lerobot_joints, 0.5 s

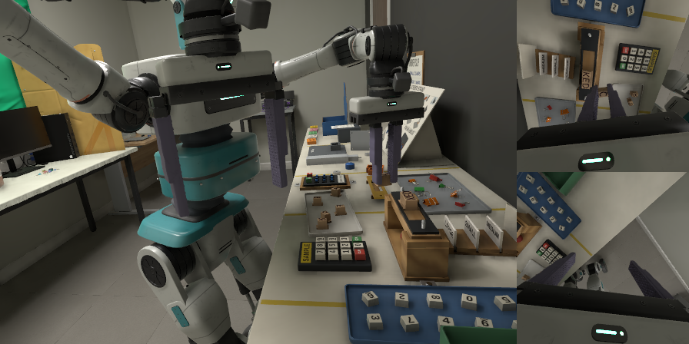R joints -19 126 29 112 -57 82 -117, 385 -331 241, 0 -1 -100, -48 -88 1, 128. L joints 103 12 -99 78 105 -87 12, 493 26 149, -2 0 -100, -79 -61 1, 21. Torso joints 331. Base. Camera 639 -630 378, -55 78 -29, 83 54 -12
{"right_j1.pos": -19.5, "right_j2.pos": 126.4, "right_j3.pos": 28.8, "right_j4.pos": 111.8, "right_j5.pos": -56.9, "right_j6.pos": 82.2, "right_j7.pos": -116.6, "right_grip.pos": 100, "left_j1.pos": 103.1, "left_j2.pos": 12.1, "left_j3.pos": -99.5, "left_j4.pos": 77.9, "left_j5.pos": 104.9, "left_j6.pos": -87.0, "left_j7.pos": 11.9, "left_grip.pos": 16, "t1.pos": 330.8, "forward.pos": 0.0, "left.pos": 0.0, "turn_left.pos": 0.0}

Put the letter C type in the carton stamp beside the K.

{"right_j1.pos": -19.5, "right_j2.pos": 126.4, "right_j3.pos": 28.8, "right_j4.pos": 111.7, "right_j5.pos": -56.8, "right_j6.pos": 82.3, "right_j7.pos": -116.7, "right_grip.pos": 100, "left_j1.pos": 98.7, "left_j2.pos": 1.1, "left_j3.pos": -98.9, "left_j4.pos": 55.1, "left_j5.pos": 102.2, "left_j6.pos": -88.3, "left_j7.pos": -15.0, "left_grip.pos": 11, "t1.pos": 330.5, "forward.pos": -0.2, "left.pos": 0.0, "turn_left.pos": 0.0}
